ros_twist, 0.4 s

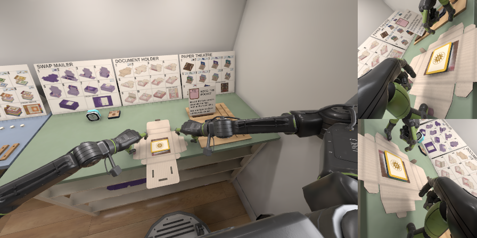R 456 -126 825, 29 11 -95, 56 78 26, 39, tips 15 10 116, 15 85 116, 6 44 75, -10 40 66, -21 39 59. L 465 97 822, 34 -20 -92, -53 77 -36, 39, tips 15 -10 115, 15 -84 116, 6 -44 74, -10 -40 66, -21 -39 60. Base. Head -12 44. Camera 101 -18 1315, 70 -15 -70, -21 -98 0

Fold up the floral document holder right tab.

right_twist: {linear: {x: -0.004, y: -0.002, z: -0.029}, angular: {x: 0.00, y: 0.00, z: 0.02}}
right_gripper: {position: 0.040}
right_thumb: {thumb_x: 0.000, thumb_y: 0.000, thumb_z: 0.000}
right_index: {index_x: 0.000, index_y: 0.000, index_z: 0.000}
right_middle: {middle_x: 0.000, middle_y: 0.000, middle_z: 0.000}
right_ring: {ring_x: 0.000, ring_y: 0.000, ring_z: 0.000}
right_little: {little_x: 0.000, little_y: 0.000, little_z: 0.000}
left_twist: {linear: {x: 0.000, y: 0.000, z: 0.000}, angular: {x: 0.00, y: 0.00, z: 0.00}}
left_gripper: {position: 0.044}
left_thumb: {thumb_x: 0.000, thumb_y: 0.000, thumb_z: 0.000}
left_index: {index_x: 0.000, index_y: 0.000, index_z: 0.000}
left_middle: {middle_x: 0.000, middle_y: 0.000, middle_z: 0.000}
left_ring: {ring_x: 0.000, ring_y: 0.000, ring_z: 0.000}
left_little: {little_x: 0.000, little_y: 0.000, little_z: 0.000}
cmd_vel: {linear: {x: 0.000, y: 0.000}, angular: {z: 0.000}}
head: {pan: 0.00, tilt: 0.00}
